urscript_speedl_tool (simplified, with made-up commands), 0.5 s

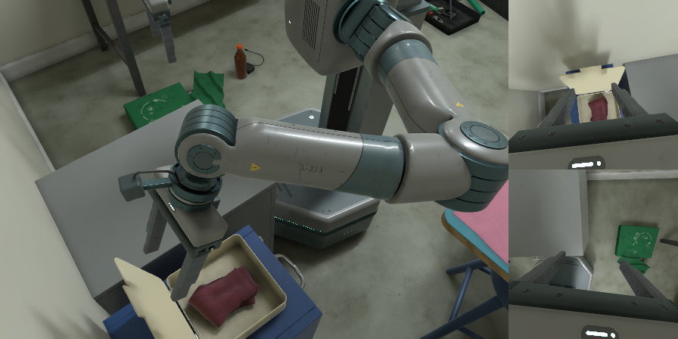R -275 703 970, 0 100 0, -45 0 89, 128. L -151 595 244, -35 90 -25, -58 0 82, 84. Base. Camera 893, -1 81 59, 100 2 0

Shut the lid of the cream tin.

right: speedl(in_tool([0.000, 0.000, 0.000, 0.00, 0.00, 0.00]), a=5)
right: rq_move(0)
left: speedl(in_tool([0.045, 0.000, 0.011, 0.00, 0.00, 0.00]), a=5)
left: rq_move(87)
set_base([0.000, 0.000, 0.000])
